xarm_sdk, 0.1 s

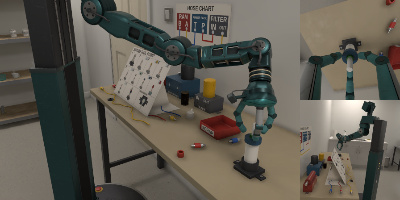R 625 -252 144, 1 0 -100, 8 100 0, 48, tips 0 -33 152, 28 16 152, -28 16 152. Base. Camera 418 -1008 527, -14 92 -36, 99 14 -2
arm.set_servo_cartesian([625.4, -252.3, 143.9, -179.8, 0.3, 175.1])
arm.set_gripper_position(278)
arm.move_thumb(0.0, -33.2, 152.0)
arm.move_index(28.1, 16.2, 152.3)
arm.move_middle(-27.5, 15.9, 151.9)
base.move(0.0, 0.0, 0.0)

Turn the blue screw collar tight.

arm.set_servo_cartesian([624.1, -251.8, 175.7, -179.6, 1.0, 175.3])
arm.set_gripper_position(368)
arm.move_thumb(0.0, -40.7, 152.0)
arm.move_index(35.3, 20.3, 152.3)
arm.move_middle(-35.1, 20.7, 151.9)
base.move(0.1, 0.0, 0.0)
